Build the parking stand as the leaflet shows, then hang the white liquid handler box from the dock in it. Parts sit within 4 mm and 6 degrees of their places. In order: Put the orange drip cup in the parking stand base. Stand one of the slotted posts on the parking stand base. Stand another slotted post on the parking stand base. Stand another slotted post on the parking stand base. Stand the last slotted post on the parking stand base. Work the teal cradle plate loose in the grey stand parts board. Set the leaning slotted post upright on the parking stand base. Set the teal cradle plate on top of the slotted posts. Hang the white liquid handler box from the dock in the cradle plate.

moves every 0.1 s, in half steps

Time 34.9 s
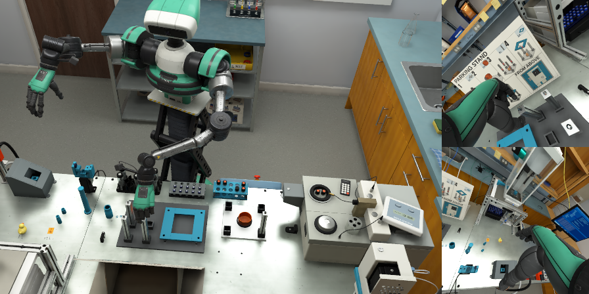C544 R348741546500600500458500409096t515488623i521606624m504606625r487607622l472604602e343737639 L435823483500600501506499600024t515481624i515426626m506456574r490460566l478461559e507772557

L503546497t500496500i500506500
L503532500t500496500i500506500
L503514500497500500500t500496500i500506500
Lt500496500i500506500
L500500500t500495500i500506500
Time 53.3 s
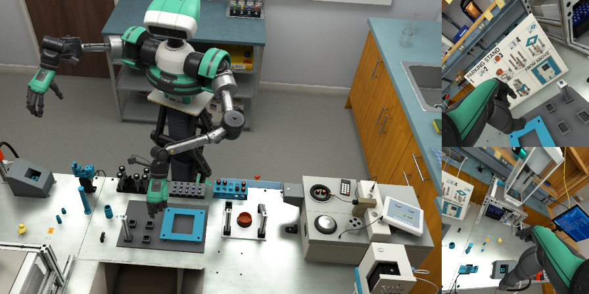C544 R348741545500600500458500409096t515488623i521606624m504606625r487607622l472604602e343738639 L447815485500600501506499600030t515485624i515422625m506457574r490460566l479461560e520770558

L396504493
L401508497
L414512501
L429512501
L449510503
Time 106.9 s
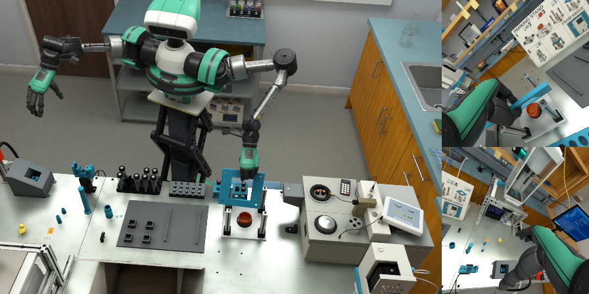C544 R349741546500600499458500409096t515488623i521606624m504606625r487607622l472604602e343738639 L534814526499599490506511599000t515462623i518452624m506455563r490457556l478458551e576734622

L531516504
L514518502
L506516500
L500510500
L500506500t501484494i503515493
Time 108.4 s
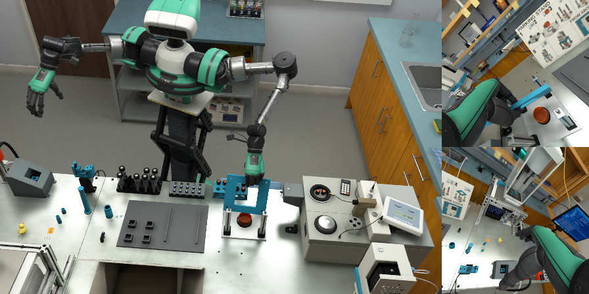C544 R349741545500600500458500409096t515488623i521606624m504606625r487607622l472604602e343738639 L536812516499599490506510599000t514462623i517452624m506455563r490457556l478458551e575736617

L446490489501500499500
L430494497504500498500
L425496500506500500500
L424498502
L424500504503500500500
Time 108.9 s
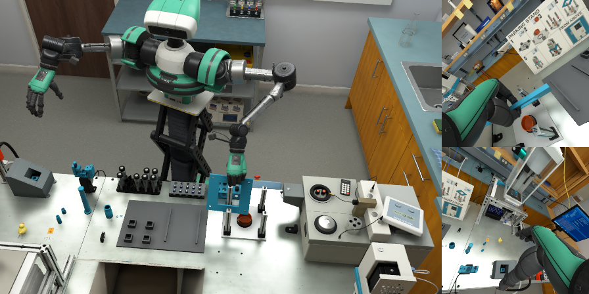C544 R348741545500600500458500409096t515488623i521606624m504606625r487607622l472604602e343738639 L517812516500600493506507600000t514462623i517452624m506455563r490457556l478458551e575742607

L424500504506500500500
L425498503506500500500
L424498502506500500500t499484494i503516492
L424500502
L426504493503500500500
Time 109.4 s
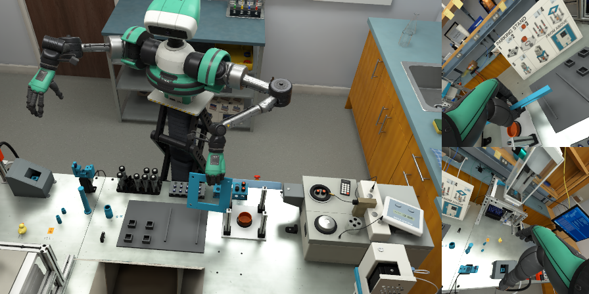C544 R349741545500600500458500409096t515488623i521606624m504606625r487607622l472604602e343738639 L499812517500600498506502600000t513462623i518452624m506454563r490457556l478458551e570753593

L428508484503500500500
L435516471503500500500
L441522461e450544445
L451526453e453534453
L456528450
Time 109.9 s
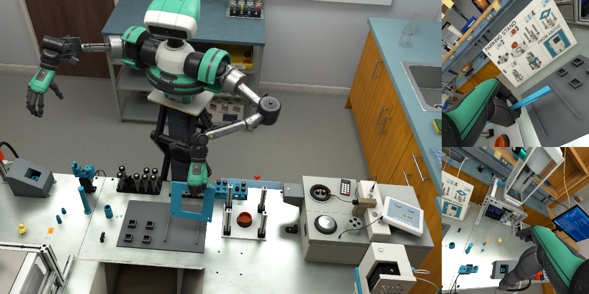C544 R349741545500600500458500409096t515488623i521606624m504606625r487607622l472604602e343737639 L482817507500600500506500600000t513462623i518452624m506454563r490457556l478458551e558766578

L459528453
L462526455
L468520461
L474516469
L483510480
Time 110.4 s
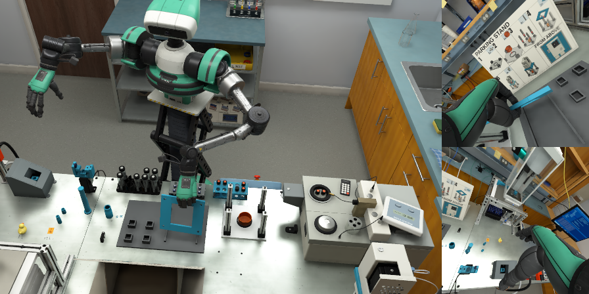C544 R348741545500600500458500409096t515488623i521606624m504606625r487607622l472604602e343738639 L473824496500600500506500600000t513462623i518452624m506454563r490457556l478458551e546773570

L489508485
L494504492
L496502496
hold
hold
hold
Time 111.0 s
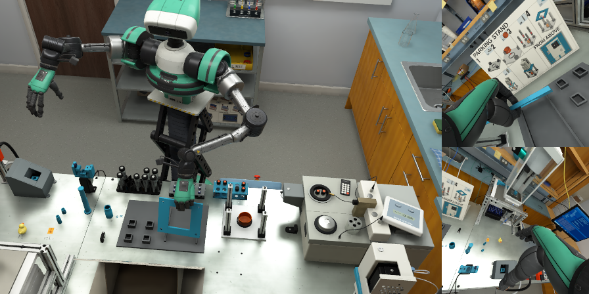C544 R349741545500600500458500409096t515488623i521606624m504606625r487607622l472604602e343738639 L471825494500600500506500600000t513462623i518452624m506454563r490457556l478458551e543774568

L503508503500498500500
L506518502500496500500
L507526504500494500500
L506526505500494500500
L506524505500494500500
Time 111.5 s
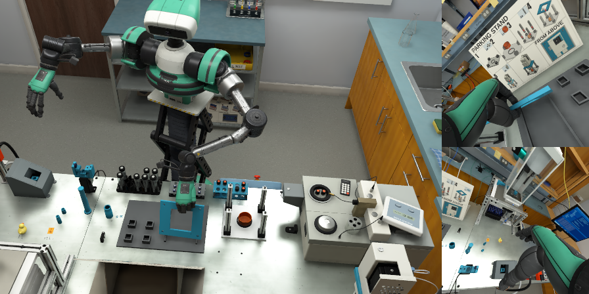C544 R349741545500600500458500409096t515488623i521606624m504606625r487607622l472604602e343738639 L472830495500600500502500600000t513462623i518452624m506454563r490457556l478458551e543776569

L504518504500494500500i502515493
L503510503
L501506501
hold
hold
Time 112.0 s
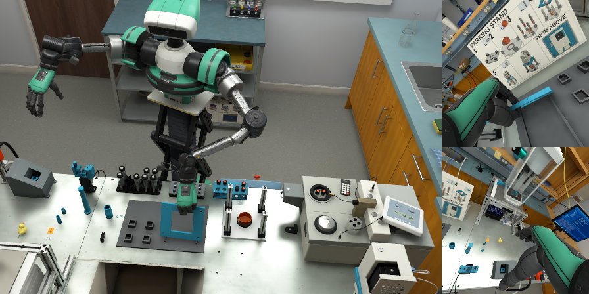C544 R349741545500600500458500409096t515488623i521606624m504606625r487607622l472604602e343738639 L473833496500600500499500600000t513462623i519452624m506454563r490457556l478458551e543777569

hold
L501504514t499486495i501511495
L500510530t499489496i500509496
L502516537t499491497i500507497
L502518540500498500500t500492498i500506498
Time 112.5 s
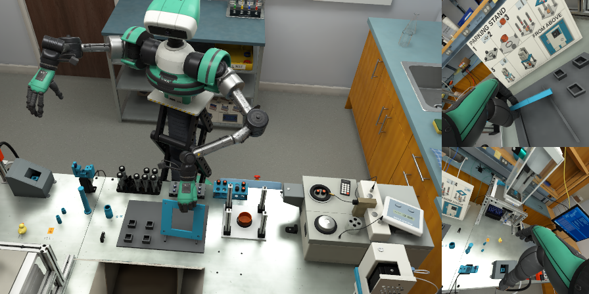C544 R348741546500600500458500409096t515488623i521606624m504606625r487607622l472604602e343738639 L473836502500600500499500600000t512462623i517451624m506454563r490457556l478458551e546777571

L504524541t501494499
L501526538
L502532537t502495499i502508497
L501534535i502508497
L500536533i501508497
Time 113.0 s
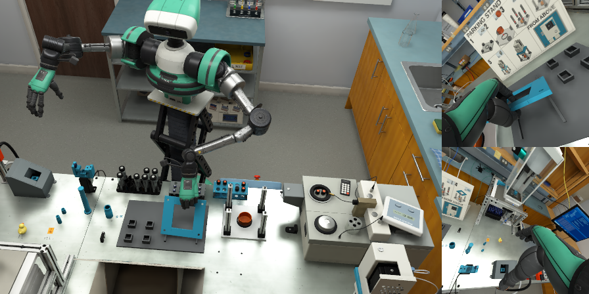C544 R349741546500600499458500409096t515488623i521606624m504606625r487607622l472604602e343738639 L474843512500600499498501600000t512464624i518449625m506455563r490457556l478458551e549779574

L500538530
L500538524i501507497r500500501
L501542523e500506503
L501542520m500500501
L501542517i500506498
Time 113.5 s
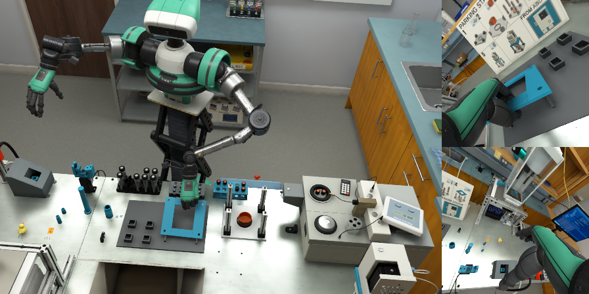C544 R348741546500600500458500409096t515488623i521606624m504606625r487607622l472604602e343738639 L474854518500600499498501600000t512465624i518450624m506455562r490457557l478458551e550781576

L501540514i500505499l501500501
L502538513
L503532508
L502526504
L501516501503500500500
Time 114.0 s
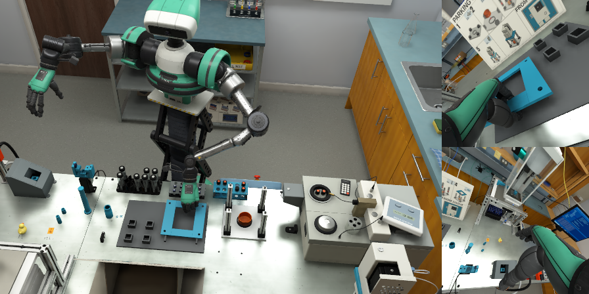C544 R348741546500600499458500409096t515488623i521606624m504606625r487607622l472604602e343738639 L474861521500600499498501600003t512469625i516447626m506455562r490457557l479458552e549784577

L501510501
hold
L501504499
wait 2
Lt500494499i501504499m500500501
Lt500501500i500501500
Li500499500
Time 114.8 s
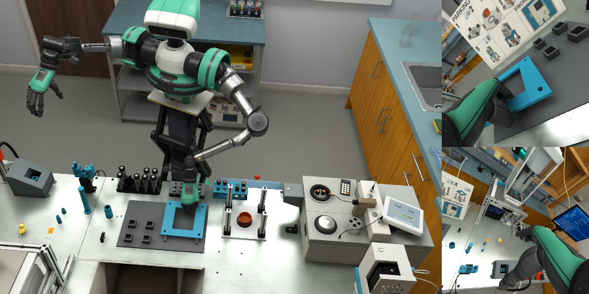C544 R348741546500600499458500409096t515488623i521606624m504606625r487607622l472604602e343738639 L474862521500600499498501600006t512471625i516444627m506454562r490457557l479458552e549785577

Lt500501500i500500499
Lt500502500i500500499
Lt500502500i500498499
Lt501507499i498487498m500500503r500501502l500501502
Lt502513499i498476497m500502508r500500504l501503503
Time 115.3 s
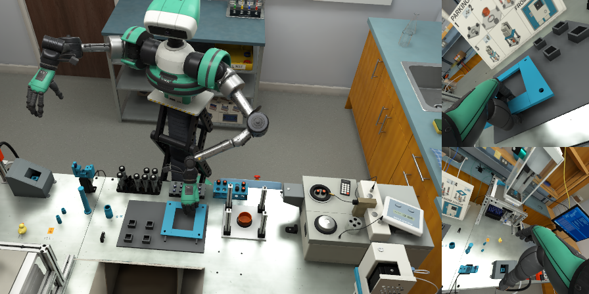C544 R348741546500600499458500409096t515488623i521606624m504606625r487607622l472604602e343738639 L474862521500600500498500600014t513477624i516440626m506455565r490458558l479459553e549785577

Lt503519499i499469494m500503508r500500504l501502503
Lt503521499i500474496m500501506r500500504l500501502
Lt502518499i500494501m500500504l500500502
L499500501t501512499i500504503
Lt500499500i500507503m500500502r500500502l500500502
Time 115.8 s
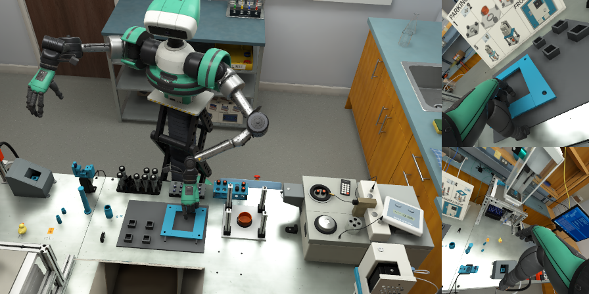C544 R349741545500600500458500409096t515488623i521606624m504606625r487607622l472604602e343738639 L474863521500600500498500600050t516501623i515416624m506457573r490458563l479461557e549785577

Lt499490501
Lt499488502i501504501r500501501l500500502
Lt499491501r500501501
Lt500499500r500501501
Lt500495500i500505500m500500499r500501500
Lt500493500i500507499m500500497r500500497l501500497
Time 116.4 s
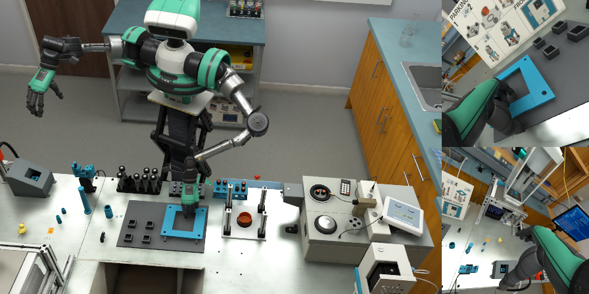C544 R349741546500600499458500409096t515488623i521606624m504606625r487607622l472604602e343738639 L474862521500600500498500600037t515491624i515419626m506457574r490459565l478461559e549785577

Lt500493500i500507499
L500500500t500492499m500500497r500500497
L501498499t500499500i500494501m500500503r500500502l500500502
L501494499r500501503
L500492500i500495500r500500502
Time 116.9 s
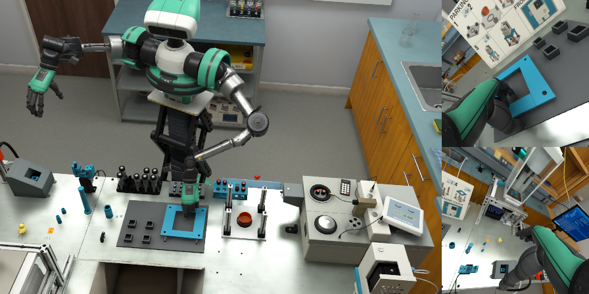C544 R349741545500600500458500409096t515488623i521606624m504606625r487607622l472604602e343738639 L474862521500600500498500600032t515486624i515421626m506457574r490460564l479461558e549784577

L500492500r500500502l500500502
L500496500l500500501
hold
hold
hold
L500500500500504500500t500495500i500505500
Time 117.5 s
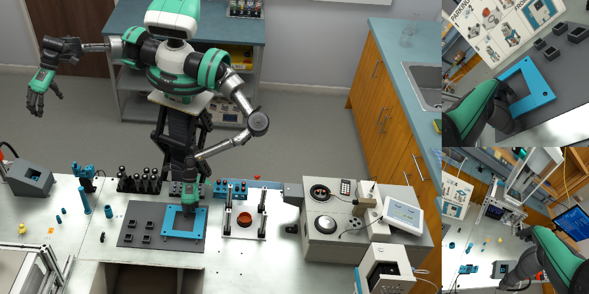C544 R349741545500600500458500409096t515488623i521606624m504606625r487607622l472604602e343738639 L474861521500600500499500600034t515487625i515420625m506457575r491460566l479461560e549784577

L499498501500506500500
L500498503500506500500t500495500i500505500
L500498503500508500500t500496500i500505500
L500500503500508500500t500496500
L500500503500506500500t500496500i500505500
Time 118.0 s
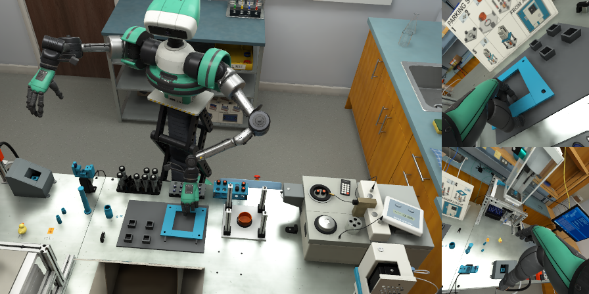C544 R349741546500600500458500409096t515488623i521606624m504606625r487607622l472604602e343738639 L474861521500600500505500600022t515480625i515428625m506457575r491460566l479461560e550783577

L497498503500506500500t500495500i500504500
L499498501500506500500t500495500i500504500
Lt500495500i500505500
Lt500499500
Lt500499500i500501500
Lt500491498i500507498m500500499r500500499l500500499
Lt501483496i502514496m500500497r500500497l500500497
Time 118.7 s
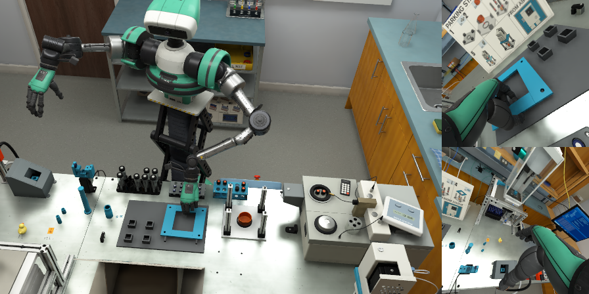C544 R348741546500600500458500409096t515488623i521606624m504606625r487607622l472604602e343738639 L474861522500600500508500600016t515476625i515433626m506457575r491460566l479461559e551783578

Lt502478494i503519494l501500497
Lm500500497r500500497
Li502520494m500500497r500500497l501499498
L499498501m500500497l500500498
L499486501m500500497r499500497l500500498
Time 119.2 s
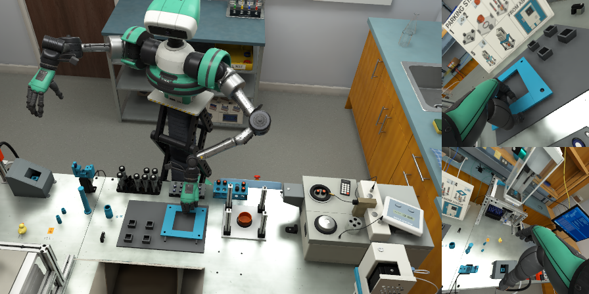C544 R349741546500600500458500409096t515488623i521606624m504606625r487607622l472604602e343738639 L474861522500600500508500600013t515474625i515434625m506457569r491460561l479460555e551783578

L500474500m500500497l500500498
L501468499m500500497r500499497l500499498
L501470501
L499476501m500500497r500499498l500499498
L500484500
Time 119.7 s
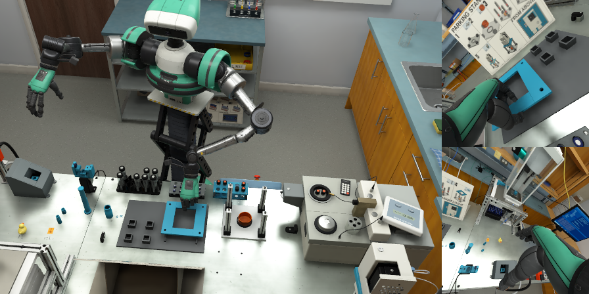C544 R349741546500600500458500409096t515488623i521606624m504606625r487607622l472604602e343738639 L474854522500600500509500600013t515473624i515433626m507457565r490459558l479459552e552780578

hold
Lt501480494m500499499r500499499l500499499
L500498500
hold
L500496500499500501500i504521493m500499500r499499499
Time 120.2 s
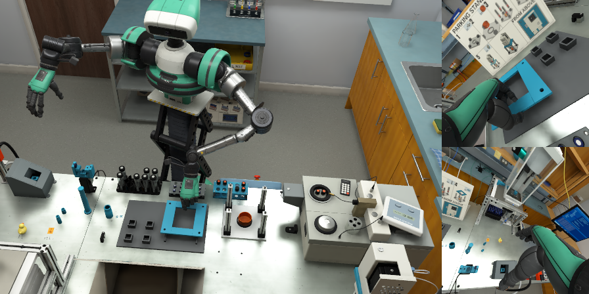C544 R349741545500600500458500409096t515488623i521606624m504606625r487607622l472604602e343738639 L474853522500600500508500600013t514473624i515433626m507456563r490458556l478458551e552780578

L501486501
L506472502497500500500
L507454504496500499500
L509438505494500500500
L512422505494500500500
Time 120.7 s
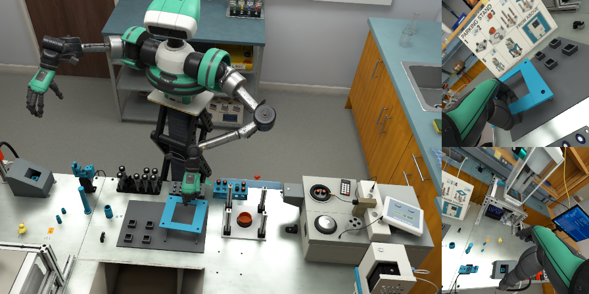C544 R348741545500600500458500409096t515488623i521606624m504606625r487607622l472604602e343738639 L475844522500600498508502600014t514473624i516433626m507455563r490457556l478458551e556776579

L514410505493500499500
L516404506493500499500
L519400506493498499500t504481494
L529404507494498500500
L543414506494500500500
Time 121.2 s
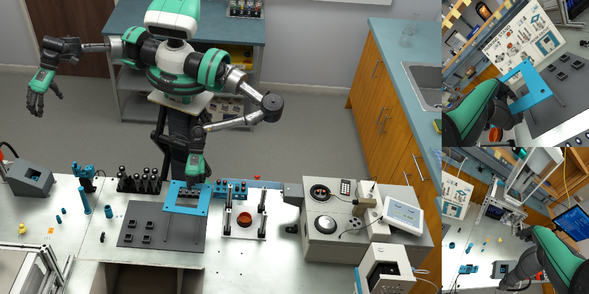C544 R348741545500600500458500409096t515488623i521606624m504606625r487607622l472604602e343738639 L481819523500600491508509599014t515473624i516433626m507455563r490457556l478458551e563764583

L568444504
L590472505497500500500
L599490505
L601498504e530434580
L601502504
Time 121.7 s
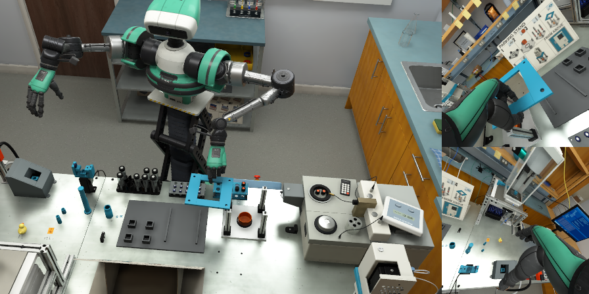C544 R349741546500600500458500409096t515488623i521606624m504606625r487607622l472604602e343737639 L503812525501599490508510599014t515473624i516433626m507455563r490457556l478458551e573746602

L601500504
L601502507
L598500504
L588500503
L575500503
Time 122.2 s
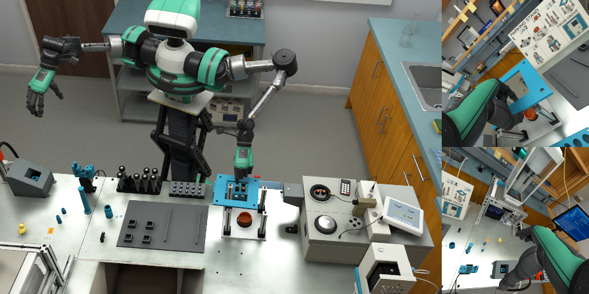C544 R349741546500600500458500409096t515488623i521606624m504606625r487607622l472604602e343737639 L527813525500599490508510599014t515473624i516433626m507455563r490457556l478458551e575732619

L557506502
L541514502
L521518500
L508518500499500499500
L500512500
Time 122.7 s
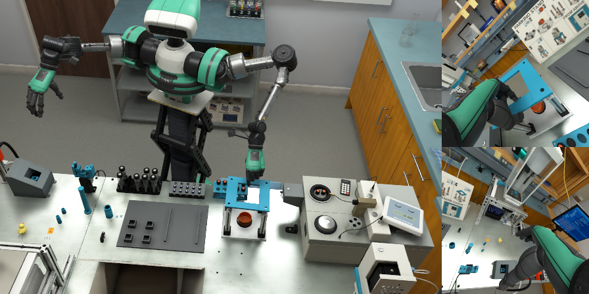C544 R349741545500600500458500409096t515488623i521606624m504606625r487607622l472604602e343737639 L539817526500599490508510599014t515473624i516433626m507455563r490457556l478458551e575730622

L499506501
hold
hold
L500498500
hold
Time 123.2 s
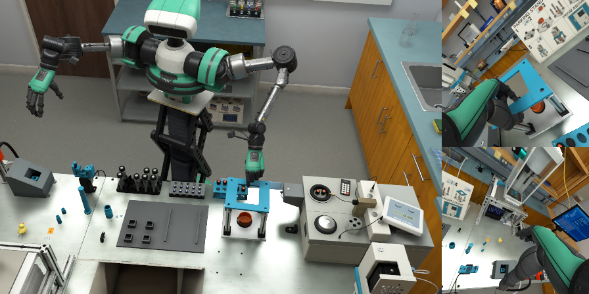C544 R349741546500600500458500409096t515488623i521606624m504606625r487607622l472604602e343737639 L539818526501599489508511599014t515473624i516433626m507455563r490457556l478458551e575731621

Lt503481495
L499500501
L496502502497498500500
L496502502496496499500
L496502502496496499500
